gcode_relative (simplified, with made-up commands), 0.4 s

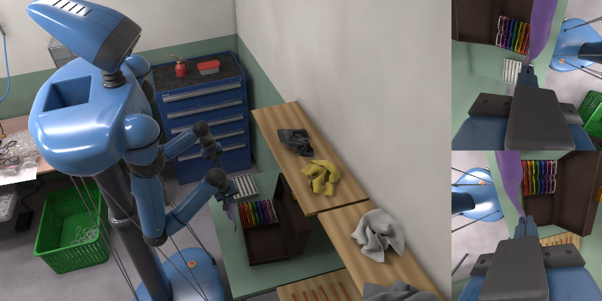R 349 -106 332, 23 24 -94, 97 0 24, 5. L 349 102 335, 23 -25 -94, -97 1 -24, 2. Base. Camera 201 -1064 1463, 12 75 -66, 97 -24 -9

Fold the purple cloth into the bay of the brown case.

T1 G91 G1 X0.0 Y0.0 Z0.0 A0.0 B0.0 C0.0 S0.3
T2 G91 G1 X0.0 Y0.0 Z0.0 A0.0 B0.0 C0.0 S0.3
